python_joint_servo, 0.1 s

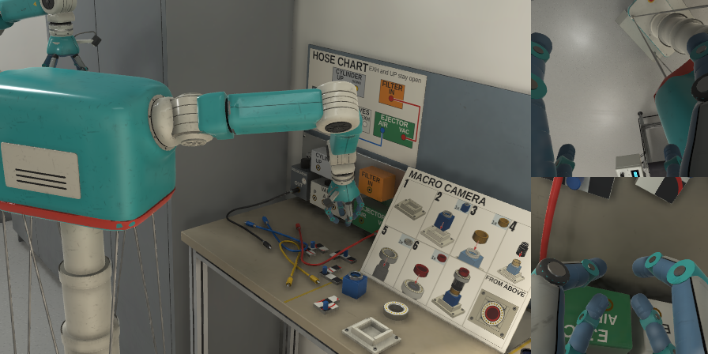R joints 62 93 -97 97 87 -40 -9, 407 -567 89, 23 -7 -97, 84 51 16, 34, tips 0 -24 123, 24 0 123, 0 24 123, -23 0 123. L joints 99 62 -46 133 -50 102 11, 239 179 428, 0 0 -100, 0 -100 0, 126, tips 0 73 123, 73 0 123, 0 -73 123, -73 0 123. Torso joints 557. Camera -1181 -843 835, 88 28 -37, 32 -95 3
right.servo_j([1.089, 1.626, -1.694, 1.694, 1.514, -0.697, -0.162])
right.gripper.move(0.034)
right.move_thumb(0.000, -0.024, 0.123)
right.move_index(0.024, 0.000, 0.123)
right.move_middle(0.000, 0.024, 0.123)
right.move_ring(-0.023, 0.000, 0.123)
left.servo_j([1.731, 1.089, -0.797, 2.323, -0.875, 1.782, 0.196])
left.gripper.move(0.126)
left.move_thumb(0.000, 0.073, 0.123)
left.move_index(0.073, 0.000, 0.123)
left.move_middle(0.000, -0.073, 0.123)
left.move_ring(-0.073, 0.000, 0.123)
torso.move(0.557)

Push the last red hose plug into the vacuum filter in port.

right.servo_j([1.151, 1.560, -1.729, 1.736, 1.520, -0.714, -0.296])
right.move_ring(-0.024, 0.000, 0.123)
left.servo_j([1.733, 1.088, -0.796, 2.322, -0.873, 1.783, 0.197])
